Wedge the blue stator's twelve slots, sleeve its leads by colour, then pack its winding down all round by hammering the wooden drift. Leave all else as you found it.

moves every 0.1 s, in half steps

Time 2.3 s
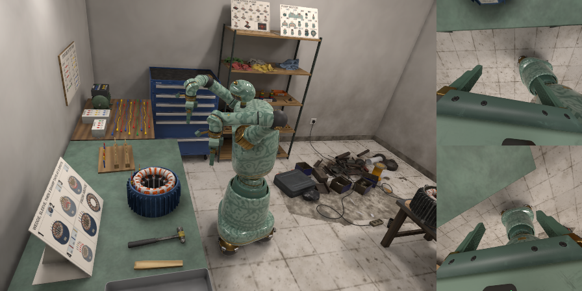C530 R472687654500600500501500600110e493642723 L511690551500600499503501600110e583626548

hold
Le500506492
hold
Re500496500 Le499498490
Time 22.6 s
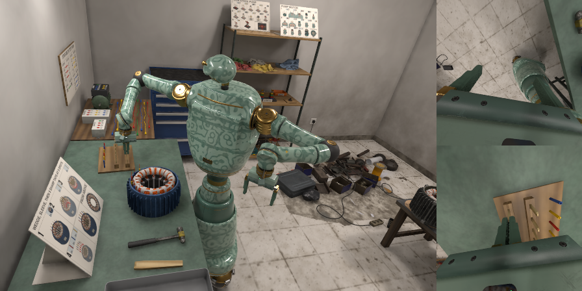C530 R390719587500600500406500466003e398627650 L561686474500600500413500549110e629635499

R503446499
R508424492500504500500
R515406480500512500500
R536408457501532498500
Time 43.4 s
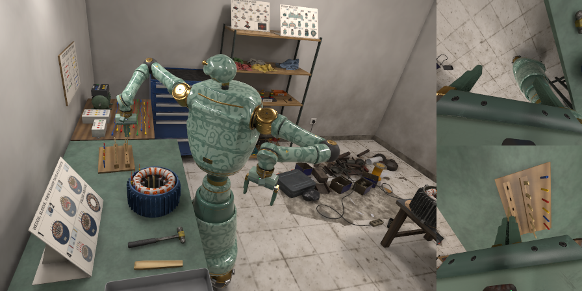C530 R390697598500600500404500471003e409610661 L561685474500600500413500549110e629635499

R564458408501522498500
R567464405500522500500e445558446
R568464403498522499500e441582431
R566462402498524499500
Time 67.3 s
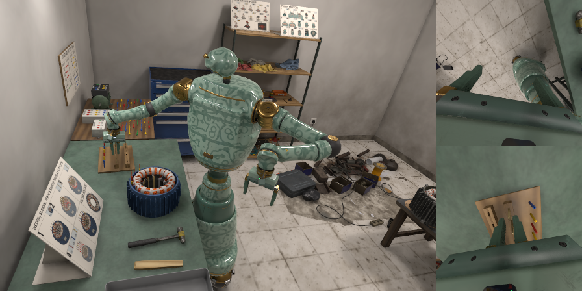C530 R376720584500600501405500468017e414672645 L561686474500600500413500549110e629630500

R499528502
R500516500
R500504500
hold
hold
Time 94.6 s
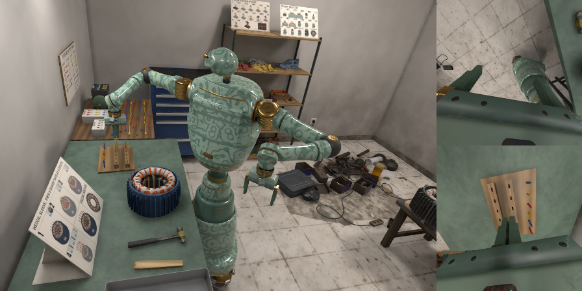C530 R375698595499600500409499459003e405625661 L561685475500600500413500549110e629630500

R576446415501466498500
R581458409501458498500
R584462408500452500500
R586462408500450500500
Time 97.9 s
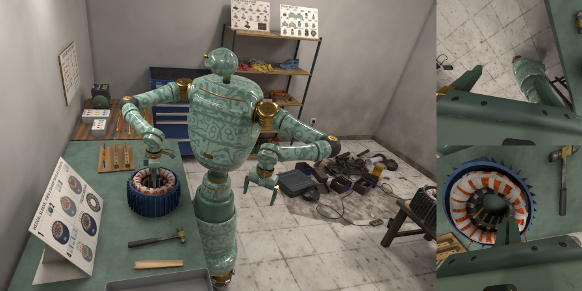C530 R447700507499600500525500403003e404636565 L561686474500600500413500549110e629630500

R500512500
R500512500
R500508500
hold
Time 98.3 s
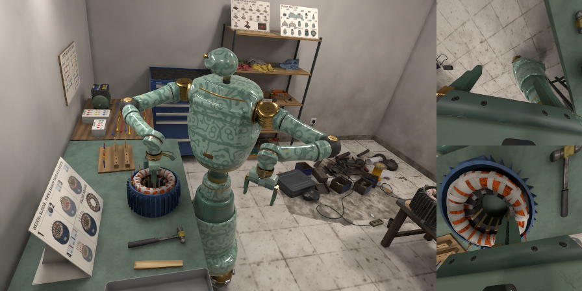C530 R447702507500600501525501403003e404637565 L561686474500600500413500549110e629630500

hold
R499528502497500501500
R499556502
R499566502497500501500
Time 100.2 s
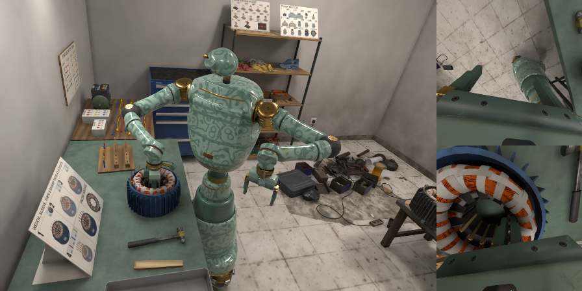C530 R447714507498600499525499403007e406645566 L561686474500600500413500549110e629630500

R497418507
R493404517501502498500
R478420541501508498500
R460448568500516500500
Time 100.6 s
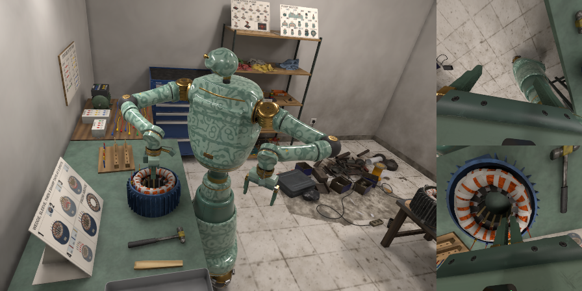C530 R444697511499600498523499403007e400634570 L561686474500600500413500549110e629630500

R442476593502528501500
R432492606503538499500
R429500609501544498500
R429504609503548499500
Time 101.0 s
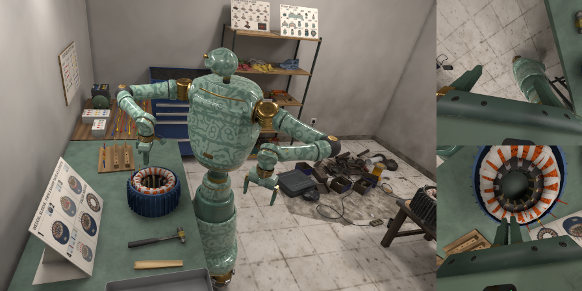C530 R430694532499600498498498400007e390630593 L561686474500600500413500549110e629630500

R428506606503548499500
R426506605503548499500
R422508604503550499500
R420512603502550501500
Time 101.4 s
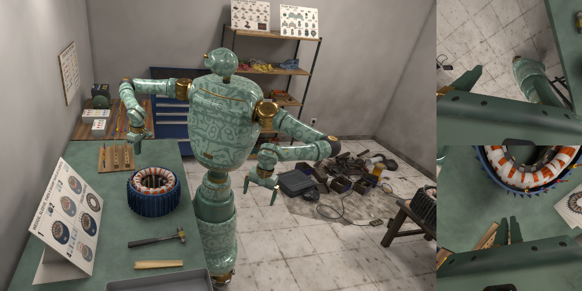C530 R416695551499600499467499406007e388628621 L561686474500600500413500549110e629630500

R419514602500550500500
R420512598500550500500
R420512598501548498500
R418514598502548501500
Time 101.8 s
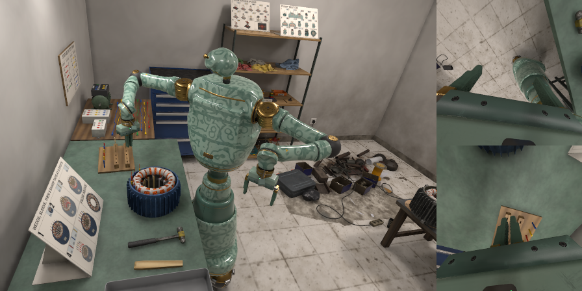C530 R397698575500600499432500427007e395625646 L561686474500600500413500549110e629630500

R417514597502548501500
R417512595500548500500e540488563
R418512598500542500500e540494554
R422516595500534500500
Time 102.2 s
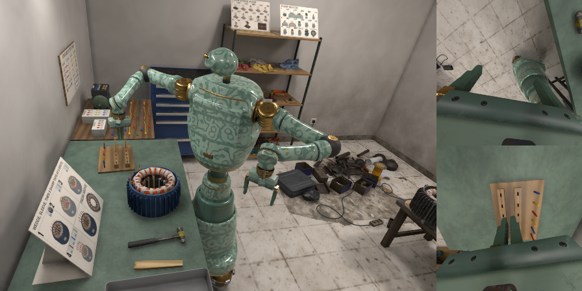C530 R379701596500600500411500454007e404622660 L561686474500600500413500549110e629630500

R428532586502524501500
R438548571502514501500
R464560543499506502500
R486562518499502502500
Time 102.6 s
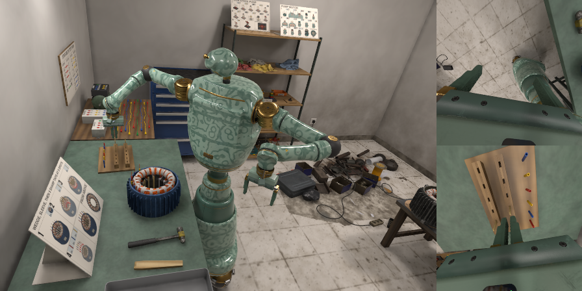C530 R366710611501600500406500466007e406622662 L561685474500600500413500549110e629630500

R497540503
hold
R501500498
hold
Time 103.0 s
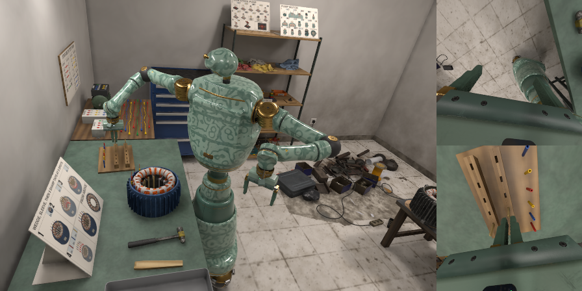C530 R366716611500600500406500466007e404622660 L561686474500600500413500549110e629630500

hold
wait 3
R501498498
hold
hold
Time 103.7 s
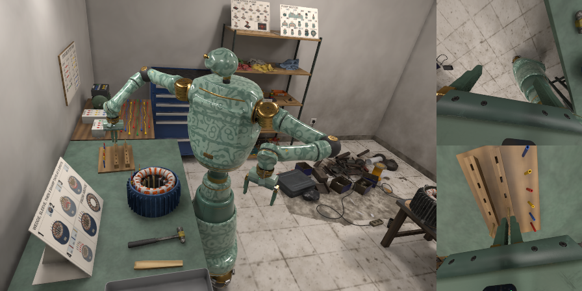C530 R366716611500600500406500466007e404622660 L561686474500600500413500549110e629630500

hold
R502512501502500501507
R502522501
R502528501502500501500
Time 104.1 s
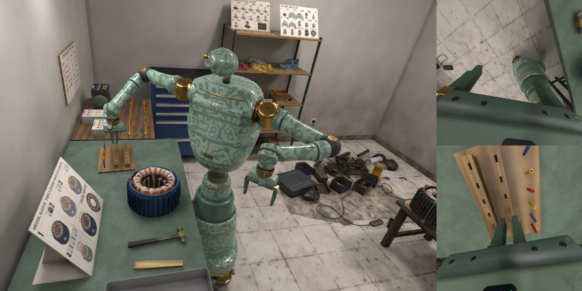C530 R366718611500600501406500466014e403623659 L561686474500600500413500549110e629630500

R500528500
R500518500
hold
hold
hold
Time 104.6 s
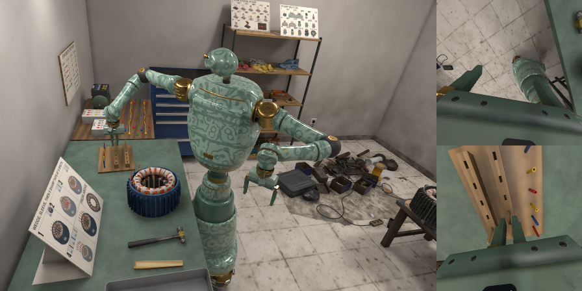C530 R366722611500600501406500466014e402624657 L561686474500600500413500549110e629630500

R500500500500500500486
hold
hold
hold
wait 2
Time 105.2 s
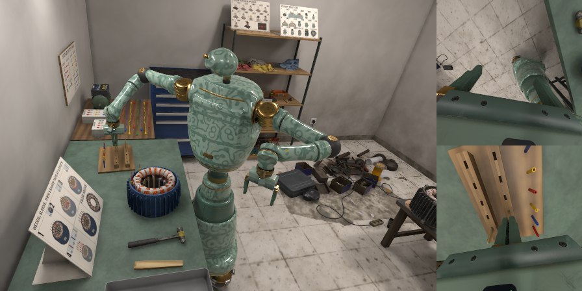C530 R366722611500600501406500466003e402624657 L561686474500600500413500549110e629630500

R500488500
R500474500
R502460501e514496519
R503446499e518498523
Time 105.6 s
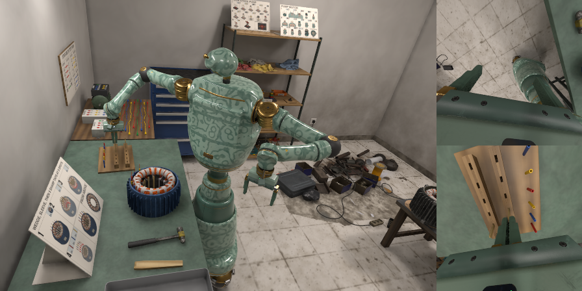C530 R366716611499600501406500466003e404623660 L561685474500600500413500549110e629630500

R508426491500498500500e520494524
R518410479500494500500e519490521
R540416454501484498500e509492510
R561432430501472498500e494498493
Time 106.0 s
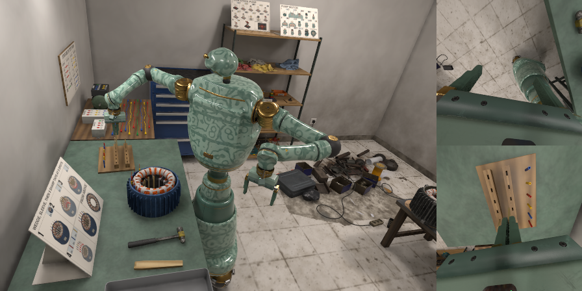C530 R372698604499600501409499459003e408621664 L561685474500600500413500549110e629630500

R572450414501458498500
R579462408501448498500
R580466406501442498500
R580468406500440500500
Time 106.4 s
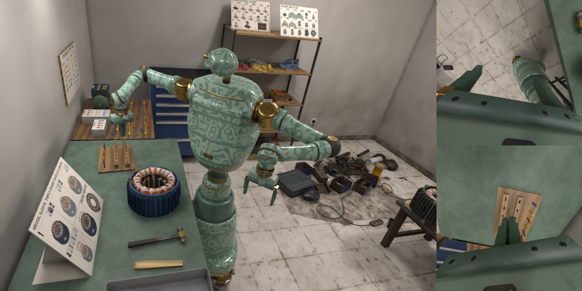C530 R389690584499600501431500427003e402622657 L561686474500600500413500549110e629630500

R580468406498440499500
R580468406499438497500
R579466408501438498500
R579466408500440500500e462504387
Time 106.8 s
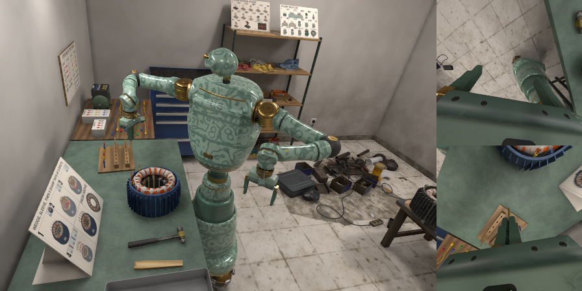C530 R404684567499600501466500406003e392625638 L561686474500600500413500549110e629630500

R579470408498440499500e470496382
R577472407498440499500
R579478408501440498500
R580482406501438498500
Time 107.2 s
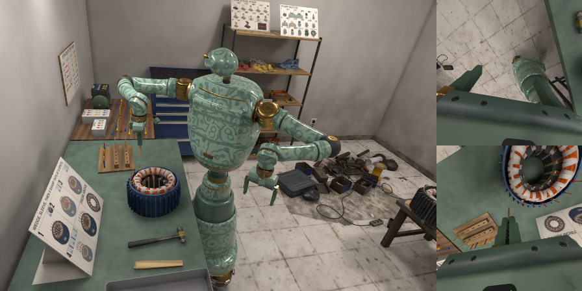C530 R421678547499600501510501401003e387624611 L561686474500600500413500549110e629630500

R582488407498438499500
R582494407498440499500
R583498405498444499500
R580502406498450499500
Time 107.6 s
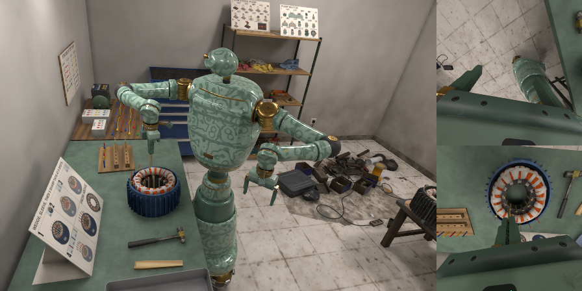C530 R439676526499600501552501415003e393625582 L561686474500600500413500549110e629630500

R574518414498462499500
R564538428498474499500
R540566454498486499500
R518586478498494499500
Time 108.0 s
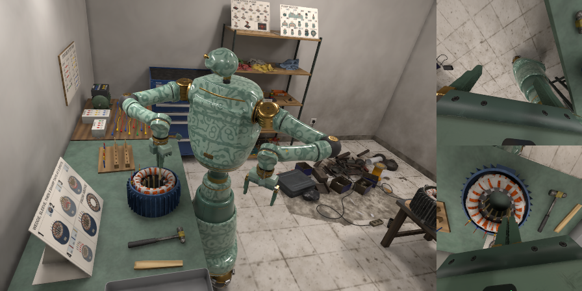C530 R452684511499600501570502428003e403632565 L561686474500600500413500549110e629630500

R503574493
R498550499
R497534501
R499528502
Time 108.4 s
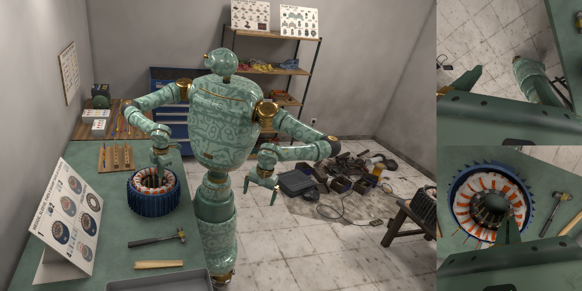C530 R453697510499600500570501429003e405640565 L561686474500600500413500549110e629630500

R499516502
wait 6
R499500502
hold
hold
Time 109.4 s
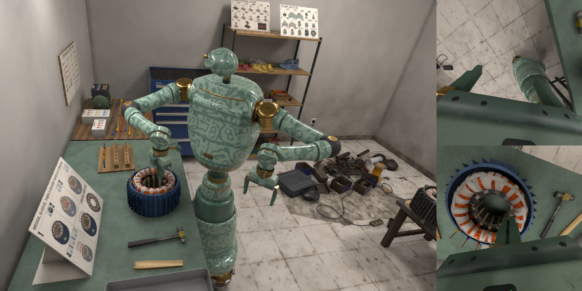C530 R453698510499600500570501428003e405642565 L561686474500600500413500549110e629630500

hold
R501502503
R503504503500498500500
R503504503
R502504501
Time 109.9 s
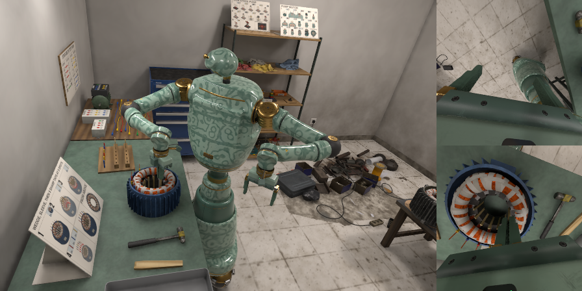C530 R453699511499600500570501429003e405642566 L561686474500600500413500549110e629630500

R502506501
R500508500
R500512500
R500512500
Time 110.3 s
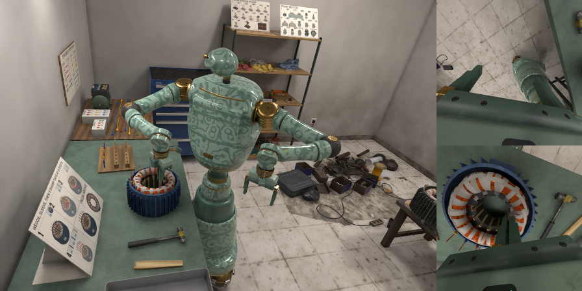C530 R453701511499600500571501429003e406644566 L561686474500600500413500549110e629630500

R502508501
hold
R499500502
R499500502
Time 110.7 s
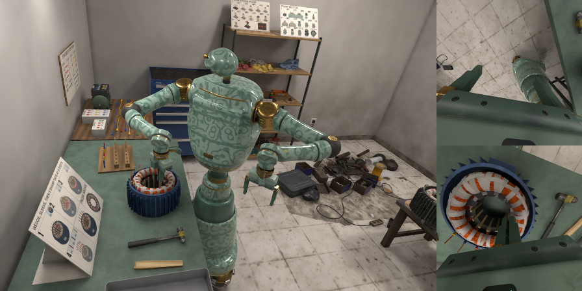C530 R453702511499600500570501429003e406644566 L561686474500600500413500549110e629630500

R499504502
R499528502499500497500
R497554501
R497562501499500497500e511550516
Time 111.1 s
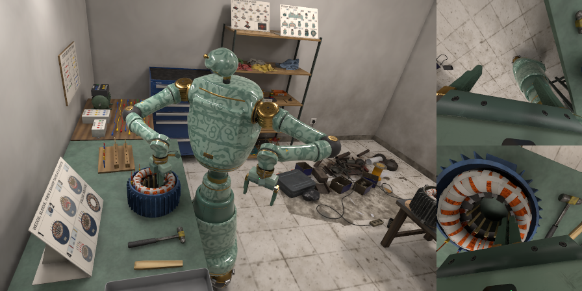C530 R453710511501600500571499429004e406649567 L561686474500600500413500549110e629630500

R497554501
R497536501
hold
hold
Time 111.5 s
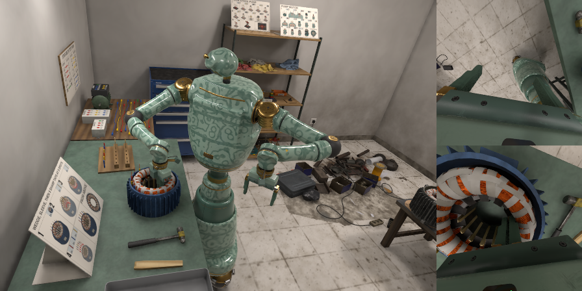C530 R453715511501600499570499429003e408654569 L561686474500600500413500549110e629630500

hold
R497502501500500500510
R497502501500500500505
hold
R500502500
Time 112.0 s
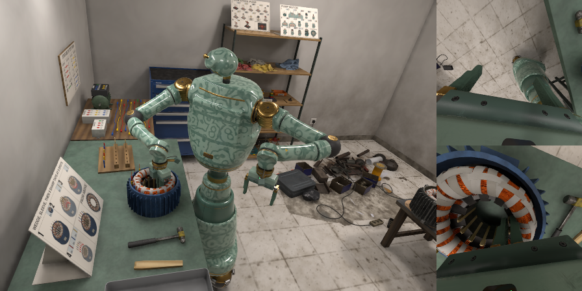C530 R453716511502600499570498429007e408655569 L561686474500600500413500549110e629630500

hold
hold
hold
hold
R499478502
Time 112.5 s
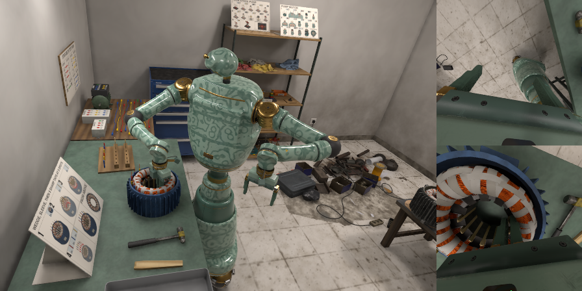C530 R453716511501600499570498429007e408654569 L561686474500600500413500549110e629630500

R498452504
R497420507
R492404514500502500500
R473418532500510500500
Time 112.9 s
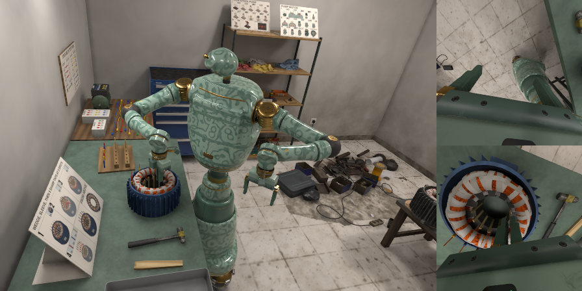C530 R452701512501600499570498429007e404645569 L561686474500600500413500549110e629630500

R452446555500518500500
R435474579502530501500
R424490594502542501500
R420500598503552499500
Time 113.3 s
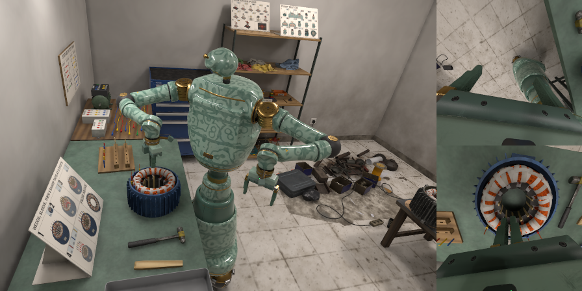C530 R439693527500600498554498416007e393638585 L561686474500600500413500549110e629630500

R420502598503558499500
R420504598502560501500
R421506597502560501500
R423506597502562501500
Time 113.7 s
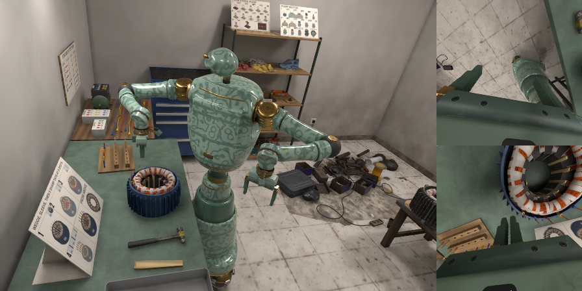C530 R422694547500600499513499401007e388634613 L561686474500600500413500549110e629630500

R422508599502562501500
R421510597500560500500
R423510597500560500500
R423510597502562501500
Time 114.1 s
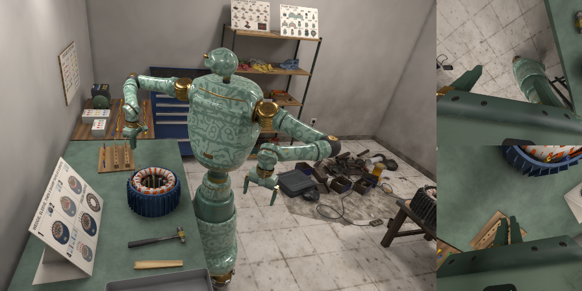C530 R405696568500600498468499405007e393627640 L561686474500600500413500549110e629630500

R423512597503560499500
R424512595501560498500
R421512597502560501500
R421512597502560501500
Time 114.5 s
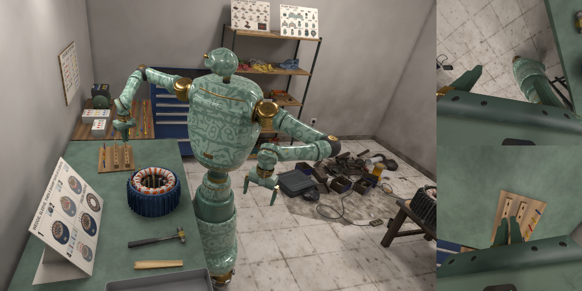C530 R388699589500600500429500429007e402619656 L561686474500600500413500549110e629630500

R424512595500556500500e536480544
R424510595500548500500e532490538
R424514594502540501500
R433530584502528501500
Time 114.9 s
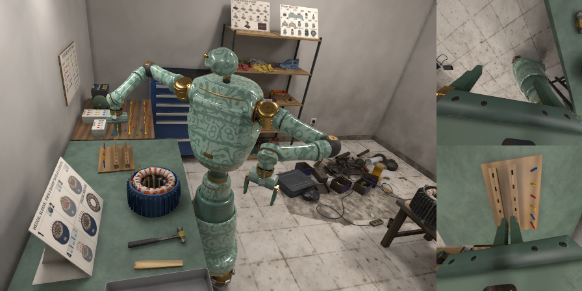C530 R373702607501600499410500457007e408616664 L561685474500600500413500549110e629630500

R444548569501514503500
R466560542499506502500
R486560518
R497538503
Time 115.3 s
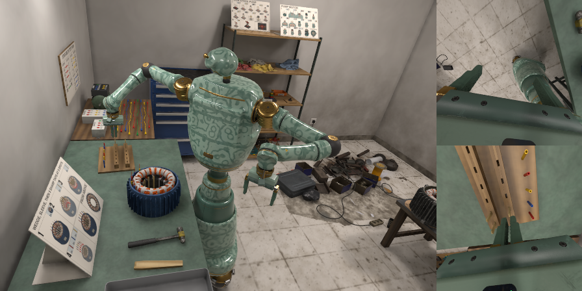C530 R363714620500600499406500467007e406618662 L561686474500600500413500549110e629630500

R501514498
hold
hold
hold
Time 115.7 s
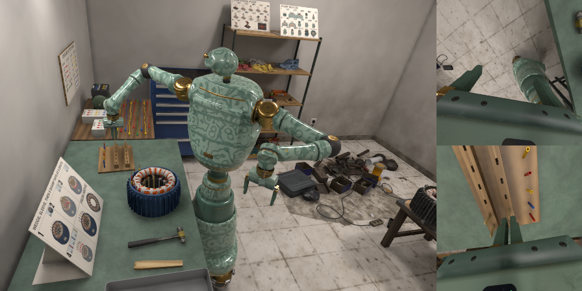C530 R363716620500600500406500466007e406618661 L561686474500600500413500549110e629630500

R500498500
hold
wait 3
R501500498
hold
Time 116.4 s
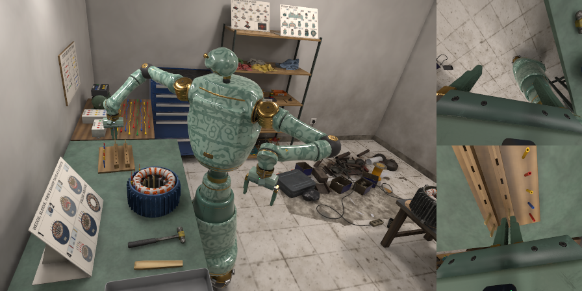C530 R363716619500600499406500466007e406618661 L561686474500600500413500549110e629630500

hold
hold
R502512501502500501507
R501526503504500500500
R499532502
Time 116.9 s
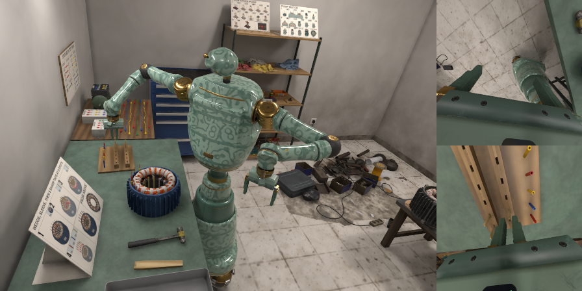C530 R363717619500600500406500466014e404619660 L561686474500600500413500549110e629630500

R500528500
R500516500
hold
hold
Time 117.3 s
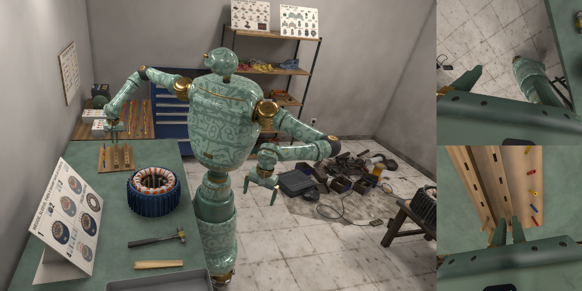C530 R363722619500600501406501466014e403620658 L561686474500600500413500549110e629630500

hold
R500500500499500502486
hold
hold
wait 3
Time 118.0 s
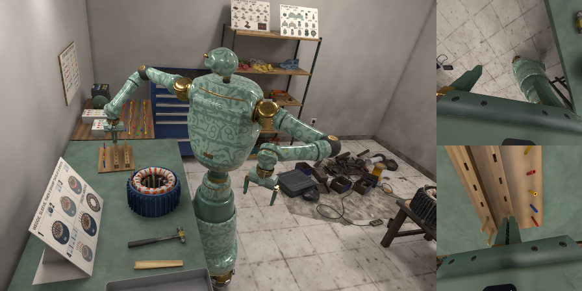C530 R363722619499600501406500466003e403620658 L561686474500600500413500549110e629630500

R501488503
R501474503
R500460500
R501446498e517492521
